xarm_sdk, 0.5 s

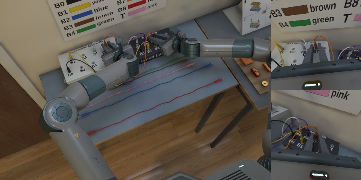R 831 -162 75, 81 30 -50, 34 -94 0, 19. L 837 75 136, 86 11 -50, 12 -99 0, 19. Base. Camera 120 213 1101, 42 -16 -89, -40 -92 -3
right.set_servo_cartesian([831.1, -161.8, 75.4, -179.7, -60.1, 19.8])
right.set_gripper_position(127)
left.set_servo_cartesian([836.9, 75.3, 135.5, 179.8, -60.2, 7.3])
left.set_gripper_position(127)
base.move(0.0, 0.0, 0.0)

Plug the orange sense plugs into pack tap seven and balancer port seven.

right.set_servo_cartesian([793.5, -176.7, 97.7, -182.5, -57.9, 23.3])
left.set_servo_cartesian([796.1, 73.2, 158.8, 183.5, -58.5, 2.2])
